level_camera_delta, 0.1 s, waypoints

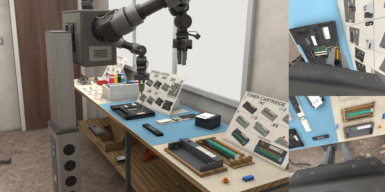R 195 216 1612, 0 100 0, 48 0 -88, 30. L -19 502 2242, 0 100 0, 100 0 6, 14. Base. Camera 1457, 0 24 97, 100 0 0

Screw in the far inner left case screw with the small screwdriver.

R500500500499501501500 L501500500500391500486 B500500499
